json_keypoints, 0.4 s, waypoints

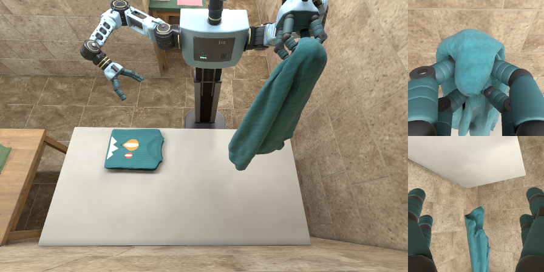R 294 -403 471, 38 64 -67, -86 51 0, 112, tips 19 -66 131, 19 66 131, -19 66 131, -19 -66 131. L 561 144 921, 95 -1 -31, -1 -100 0, 1, tips 18 5 131, 19 -12 131, -19 -2 131, -19 6 131. Base. Camera 884 -81 1226, -40 4 -91, 1 100 3
{"right": {"points": [248.4, -479.6, 551.3, 350.8, -436.5, 471.3, 237.6, -369.1, 471.3], "thumb": [18.6, -65.8, 131.2], "index": [18.6, 65.7, 131.2], "middle": [-18.6, 65.7, 131.2], "ring": [-18.6, -65.7, 131.2]}, "left": {"points": [446.9, 145.3, 958.7, 560.8, 133.3, 921.4, 561.1, 154.4, 921.4], "thumb": [18.4, 4.9, 130.5], "index": [18.6, -12.4, 131.1], "middle": [-18.6, -2.4, 130.8], "ring": [-18.6, 6.1, 131.4]}, "base": [0.0, 0.0, 0.000]}

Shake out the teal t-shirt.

{"right": {"points": [248.8, -478.9, 551.5, 351.1, -435.7, 471.5, 237.9, -368.4, 471.4]}, "left": {"points": [446.5, 145.9, 940.5, 559.2, 134.5, 899.7, 559.5, 154.5, 899.7], "thumb": [18.6, -32.8, 96.7], "index": [18.6, 38.7, 75.6], "middle": [-18.6, 44.5, 71.9], "ring": [-18.6, -42.0, 73.4]}}
